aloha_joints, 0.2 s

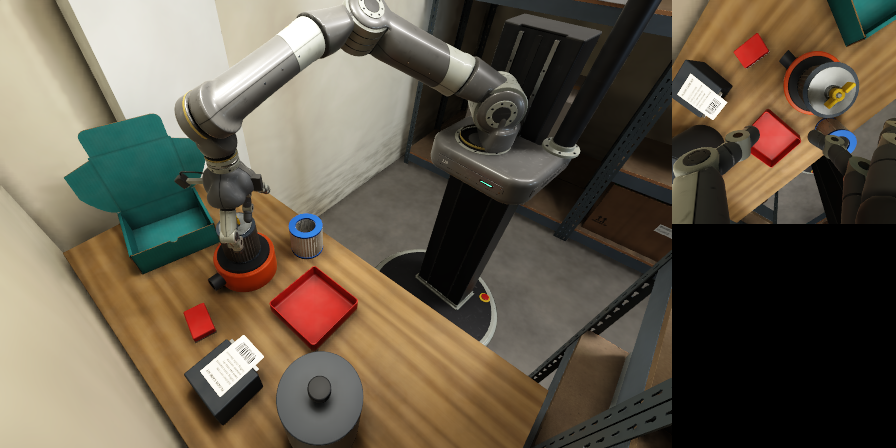R joints 48 61 64 71 155 -94 -7, 706 -184 262, 0 0 -100, -69 -73 0, 65, tips 0 -45 176, 30 125 157, 0 43 178, -30 125 157. Torso joints 839. Base. Camera 884 342 811, -46 -52 -72, -76 65 1
[0.838, 1.065, 1.113, 1.236, 2.700, -1.632, -0.114, 0.43, 0.000, -0.045, 0.176, 0.030, 0.125, 0.157, 0.000, 0.043, 0.178, -0.030, 0.125, 0.157, 0.839, 0.000, 0.000, 0.000]

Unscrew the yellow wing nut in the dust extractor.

[0.910, 1.111, 1.163, 1.192, 2.669, -1.695, -0.156, 0.42, 0.000, -0.045, 0.176, 0.030, 0.125, 0.157, 0.000, 0.044, 0.178, -0.030, 0.125, 0.157, 0.839, 0.000, 0.000, 0.000]
